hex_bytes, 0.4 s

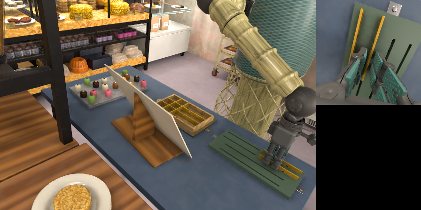R 442 550 573, 0 100 0, -71 0 -70, 18. Camera 586, 5 54 84, 100 -10 0

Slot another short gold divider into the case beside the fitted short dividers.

802803807800800800FFF
